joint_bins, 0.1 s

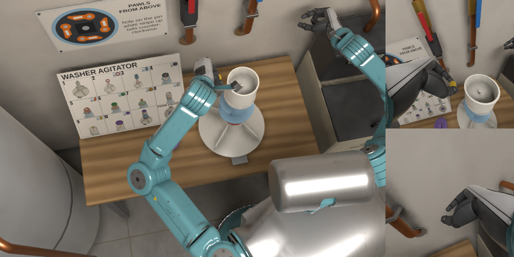R joints 36 59 0 123 39 -77 102, 569 -378 391, 67 47 -57, 57 -82 0, 7, tips 15 31 124, 15 62 126, 7 44 74. L joints 90 13 -42 101 60 -99 68, 517 -17 455, -9 -45 -89, -98 18 0, 5, tips 15 -33 125, 15 -62 125, 6 -44 67. Torso joints 253. Base. Camera 109 316 1541, 27 -17 -95, -52 -86 0

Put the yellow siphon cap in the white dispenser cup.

128 128 128 128 128 128 128 18 128 128 128 128 128 128 128 128 128 134 127 117 125 136 139 129 0 128 128 128 128 128 128 128 128 128 129 128 128 128
